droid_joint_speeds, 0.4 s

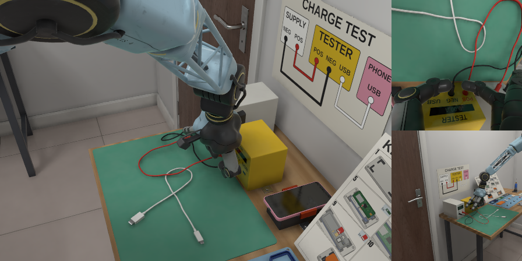R joints 39 61 53 112 -65 34 -51, 696 81 57, 10 23 -97, -24 95 20, 18, tips 0 -22 157, 30 122 160, 0 20 160, -30 125 157. Torso joints 564. Camera 480 -601 692, 18 78 -60, 98 -22 0

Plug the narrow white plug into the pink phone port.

[-0.09, -0.47, -0.37, 0.44, -0.23, -0.47, 1.28, 0.87, 0.000, 0.000, 0.000, 0.000, 0.000, 0.000, 0.000, 0.000, 0.000, 0.000, 0.000, 0.000, -0.002]
